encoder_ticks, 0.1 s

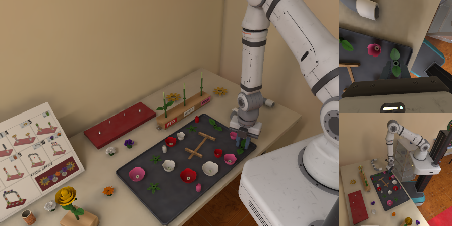R joints 0 58 129 -1 -8 50, 413 -1 752, 1 0 -100, -76 -65 -1, 24. Torso joints 596. Base. Camera -202 500 1553, 73 -24 -63, -36 -93 -6
2050,2705,3519,2038,1961,2622,24,596,0,0,2048

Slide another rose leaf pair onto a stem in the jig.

2049,2723,3509,2040,1953,2624,23,596,0,0,2048
